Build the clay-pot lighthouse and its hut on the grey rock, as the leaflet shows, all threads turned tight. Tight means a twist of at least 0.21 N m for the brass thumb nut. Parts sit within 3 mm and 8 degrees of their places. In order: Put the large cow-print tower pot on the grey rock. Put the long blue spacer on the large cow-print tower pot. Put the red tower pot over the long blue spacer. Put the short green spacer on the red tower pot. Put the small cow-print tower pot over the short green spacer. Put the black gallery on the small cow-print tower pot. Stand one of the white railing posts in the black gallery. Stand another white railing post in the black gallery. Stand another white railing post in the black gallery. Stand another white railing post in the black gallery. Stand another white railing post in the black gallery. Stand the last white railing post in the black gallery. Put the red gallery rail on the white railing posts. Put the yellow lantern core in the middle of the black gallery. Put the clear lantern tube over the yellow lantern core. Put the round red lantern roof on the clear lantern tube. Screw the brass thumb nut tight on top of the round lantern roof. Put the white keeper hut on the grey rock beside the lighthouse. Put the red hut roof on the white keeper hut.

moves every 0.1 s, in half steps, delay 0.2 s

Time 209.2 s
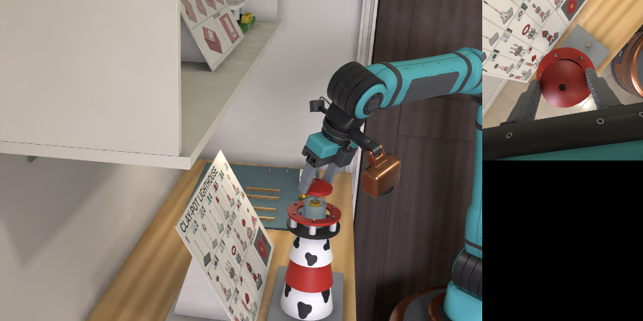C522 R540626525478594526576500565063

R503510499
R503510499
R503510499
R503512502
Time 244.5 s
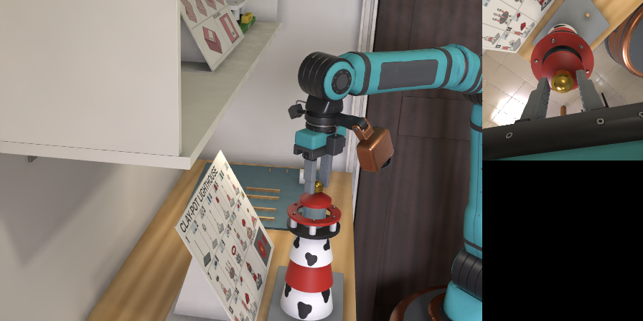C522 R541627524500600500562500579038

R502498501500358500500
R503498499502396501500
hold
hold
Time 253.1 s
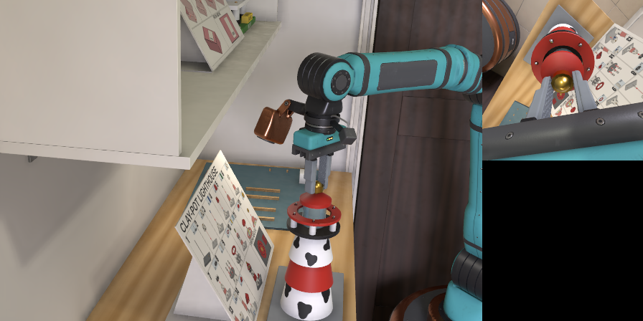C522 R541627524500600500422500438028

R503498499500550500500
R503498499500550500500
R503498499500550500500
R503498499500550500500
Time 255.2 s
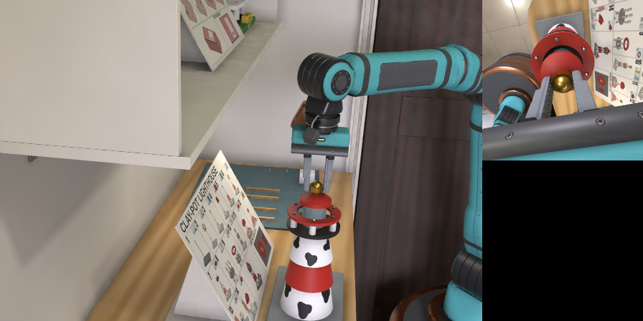C522 R541627524500600500401500513028

hold
hold
hold
hold
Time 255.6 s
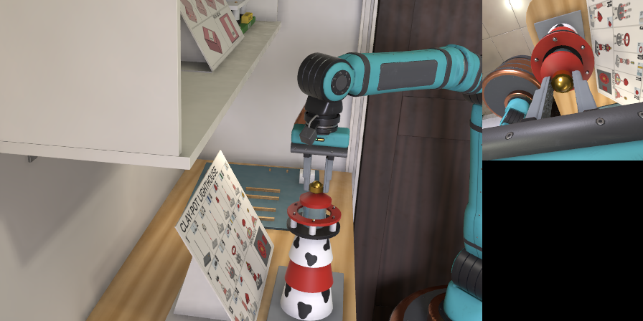C522 R541627524500600500402500521028

R502498501499504502510
hold
hold
R504496500
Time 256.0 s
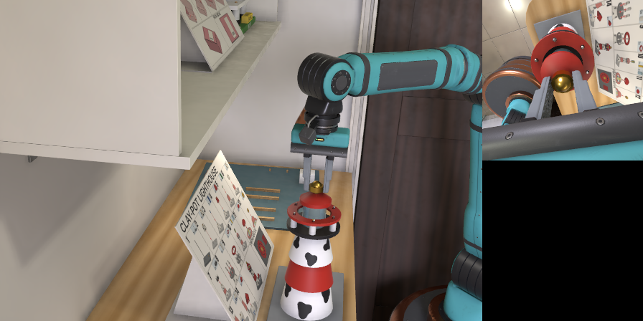C522 R541627524500600500402500522037

R504492500500500500500
R504474500
R503456502
R504454512500498500500
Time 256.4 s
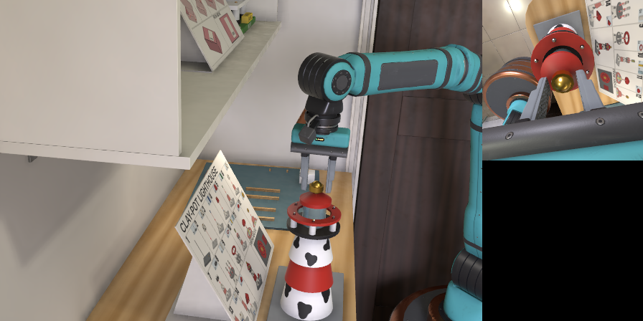C522 R541627524500600500403500523038

R506466525500496500500
R509488555503488499500
R513506583504482500500
R517520611505476499500
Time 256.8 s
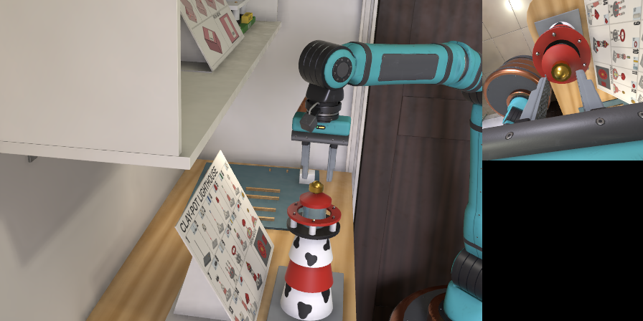C522 R541621526500600500402500521038

R520530626507472500500
R519538635507468500500
R520540638509466501500
R520542638509466501500
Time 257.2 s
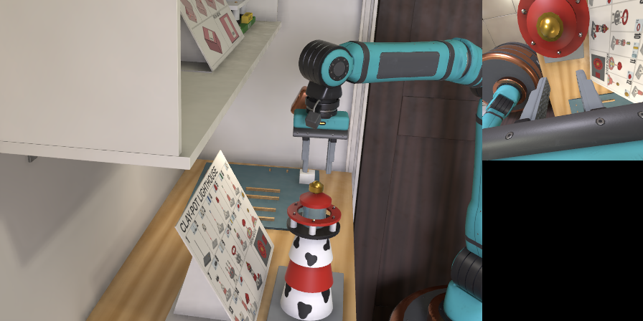C522 R543625543500600503400500508038

R520542638511464502536
R520544638511464502500
R522542639510462503500
R520544638510462503500
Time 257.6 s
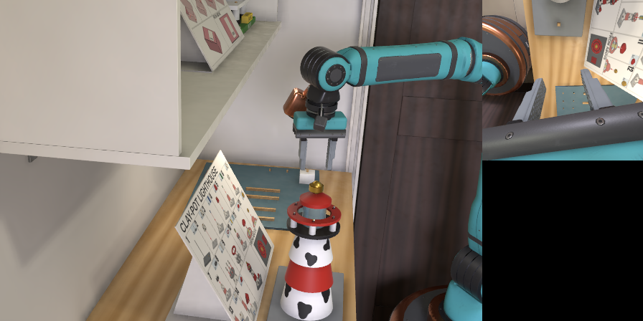C522 R546632565499600507401500489061

R520544638511460504500
R520544638511460504500
R520544638511460504500
R520544638510460506500
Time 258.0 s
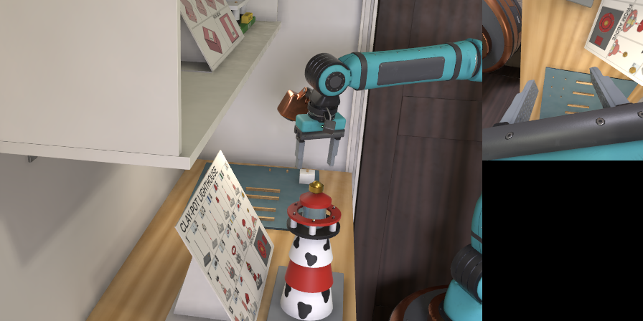C522 R548639587496599511405500468074

R520546638510458506500
R520546638510458506500
R518546637510458506500
R518546637509460508500
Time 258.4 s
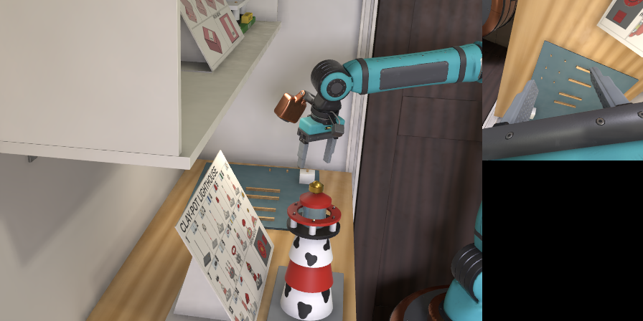C522 R551647609490598515415499447074

R518548637509460508500
R520548638508460507500
R518548637507460509500
R518548637507460509500
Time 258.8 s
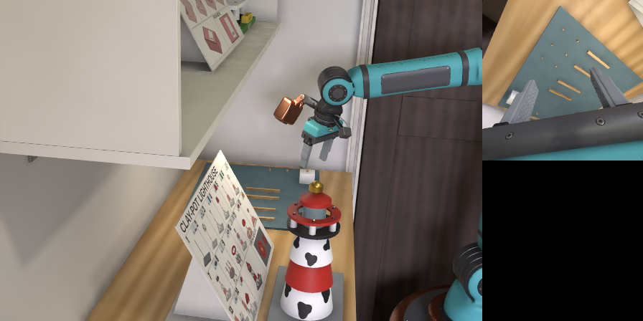C522 R554655630483597516429499429074

R518548637507460509500
R521546636507462509500
R520548638507462509500
R520548638505464510500
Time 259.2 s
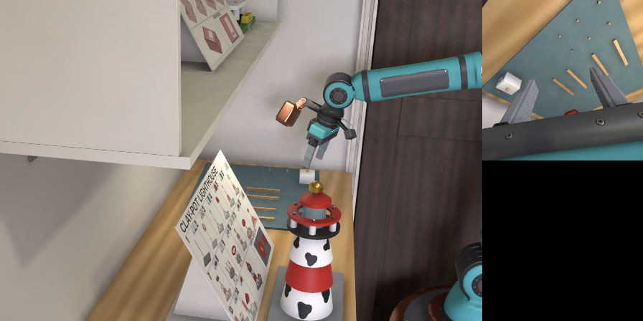C522 R557663652476596514447499415074

R520550638505464510500
R520550638505466510500
R519552635505468508500
R518552630505470508500
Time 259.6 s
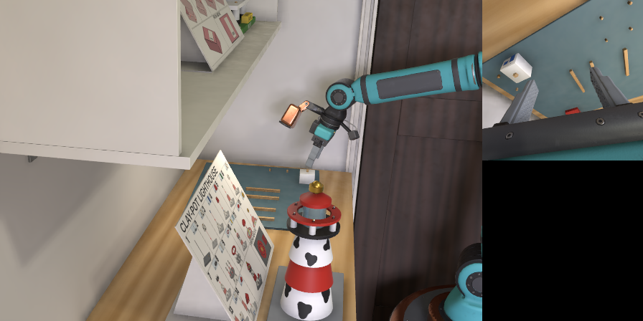C522 R559671674469595510465499406074

R516552617503474507500
R513550587501480505500
R509542559502486504500
R506528529
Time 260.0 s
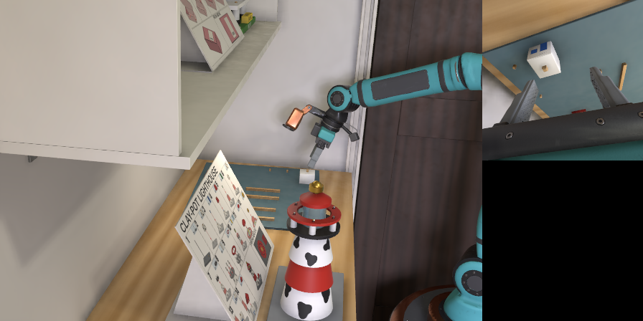C522 R562680694464593506481499402074

hold
hold
hold
hold
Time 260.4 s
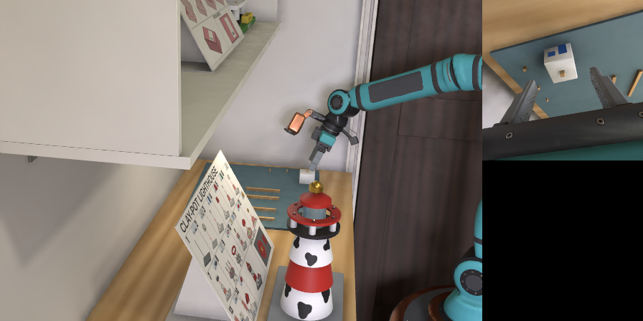C522 R563685699462593505486500401074

hold
hold
hold
R499498497
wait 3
R493502500500500500492
R485508502500498500500
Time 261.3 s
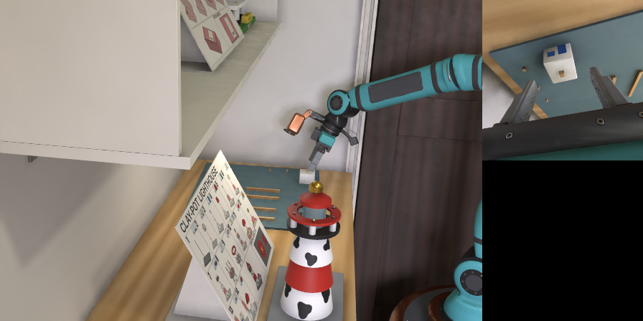C522 R563685699463593505486500401074

R485520502
R490530501500496500500
R498540499
R501544498
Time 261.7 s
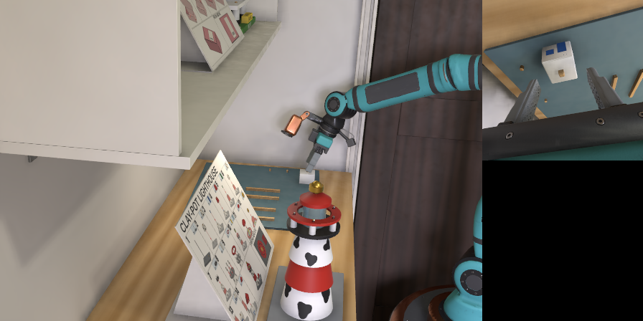C522 R560687700463593505487500401066

R501542498
R500532500
hold
R503508499
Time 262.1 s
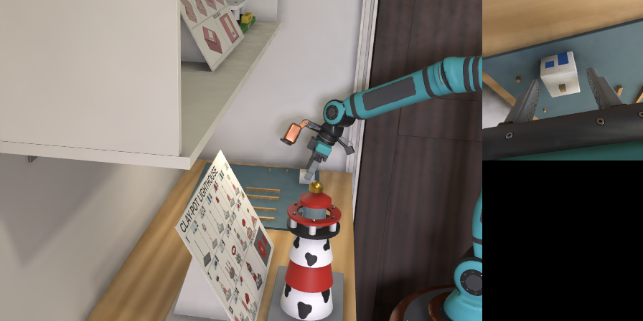C522 R560694699463593504488500401066

hold
hold
R501498498500500500460
R501498498500500500460
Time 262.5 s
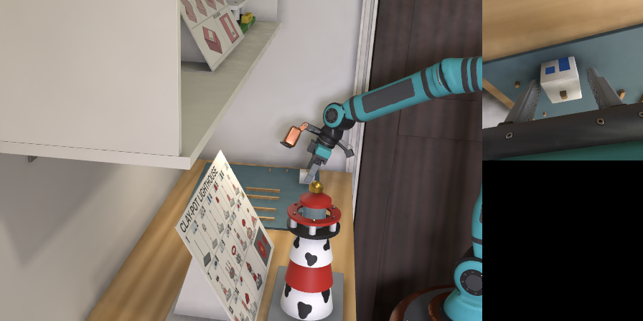C522 R560696700463593504488500401066

R501498498500500500460
R501498498500500500490
R500494500500500500490
R500480500500500500490
R500464496
